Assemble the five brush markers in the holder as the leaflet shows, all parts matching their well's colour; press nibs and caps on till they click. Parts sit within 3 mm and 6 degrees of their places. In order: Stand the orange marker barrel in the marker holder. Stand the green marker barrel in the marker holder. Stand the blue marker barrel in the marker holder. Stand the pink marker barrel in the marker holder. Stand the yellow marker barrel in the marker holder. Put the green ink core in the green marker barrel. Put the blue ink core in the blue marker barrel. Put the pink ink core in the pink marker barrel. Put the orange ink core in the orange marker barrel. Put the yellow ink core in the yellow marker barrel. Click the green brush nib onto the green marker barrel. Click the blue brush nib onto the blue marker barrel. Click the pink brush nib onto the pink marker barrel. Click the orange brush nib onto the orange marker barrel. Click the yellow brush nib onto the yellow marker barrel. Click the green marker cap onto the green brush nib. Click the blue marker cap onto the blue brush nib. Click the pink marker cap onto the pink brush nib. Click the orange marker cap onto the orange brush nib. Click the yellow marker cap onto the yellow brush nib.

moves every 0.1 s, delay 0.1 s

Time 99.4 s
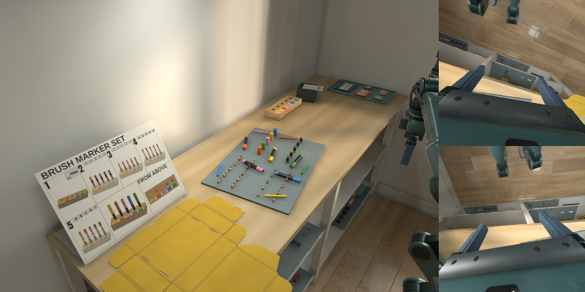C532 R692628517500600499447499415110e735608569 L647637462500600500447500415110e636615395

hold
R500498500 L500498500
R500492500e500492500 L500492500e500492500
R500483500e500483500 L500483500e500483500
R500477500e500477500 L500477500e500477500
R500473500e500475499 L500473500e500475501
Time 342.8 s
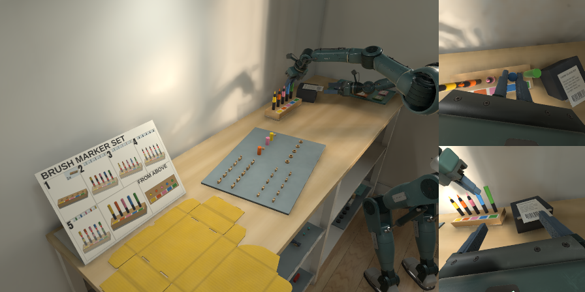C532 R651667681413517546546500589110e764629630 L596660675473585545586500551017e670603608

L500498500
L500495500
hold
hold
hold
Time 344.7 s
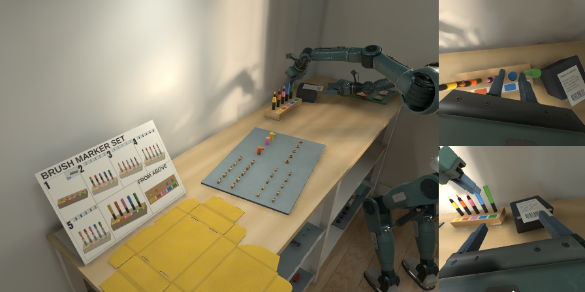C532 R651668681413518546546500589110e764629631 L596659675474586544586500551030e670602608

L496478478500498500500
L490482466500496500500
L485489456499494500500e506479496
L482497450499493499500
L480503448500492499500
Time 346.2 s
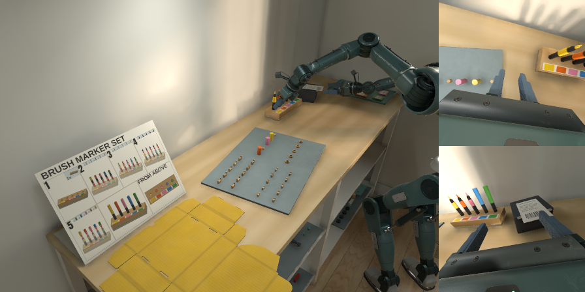C532 R651667681413518546546500589110e764629631 L568662602461586532563500577030e659587600

L480517449500492500500
L480519450499493500500e469508483
L481522454499494500500
L483523459500494500500
L488519470500495500500
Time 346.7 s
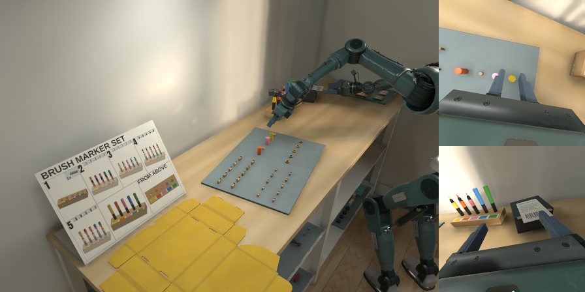C532 R651667681413518546546500589110e764629631 L557672576458587526553500585030e643591591

L492513481500497500500
L497507492
L499503497
hold
hold
hold
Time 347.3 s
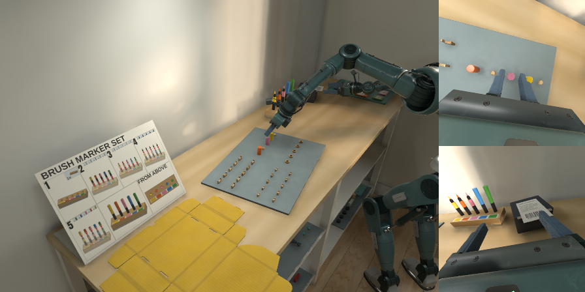C532 R651667681413518546546500589110e764629631 L554677569457587525550500587030e637596587

L500506501500500501500
L500513501
L500521500500499501500
L500522500
L501518500
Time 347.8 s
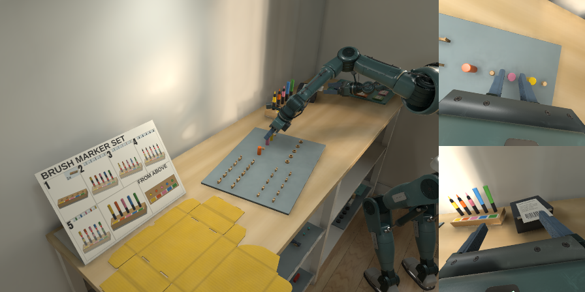C532 R651667681413518546546500589110e764629631 L554684569456586524549501587030e636599587

L500511500
L500505500
hold
hold
L500500500500500500470
hold
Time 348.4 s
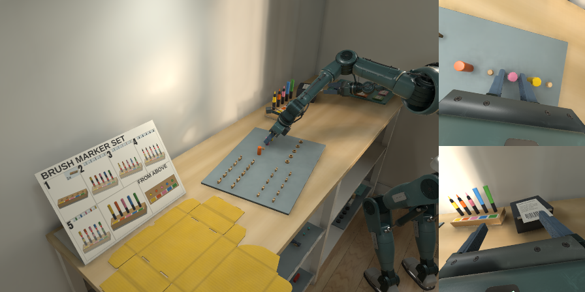C532 R651667681413518546546500589110e764629631 L554688569455586524549501587030e635602587

hold
hold
L500499500
L500497500
L500493500
